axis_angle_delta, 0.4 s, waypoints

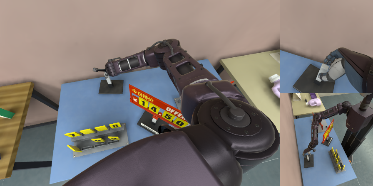R 610 -82 149, 17 35 -92, 89 -46 -1, 34, tips 12 16 105, 17 63 105, 3 63 105, -10 63 102, -23 66 92. Base. Camera 109 -35 735, 42 -24 -88, -50 -87 0

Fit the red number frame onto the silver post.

position: 0.0 0.0 16.7; rotation: -0.39 0.14 0.91 0.8; thumb: 0.0 -0.1 -0.1; index: 0.0 -0.1 0.0; middle: 0.0 0.0 0.0; ring: 0.0 0.0 0.0; little: 0.0 -0.1 0.0
base: 0.0 0.0 0.0
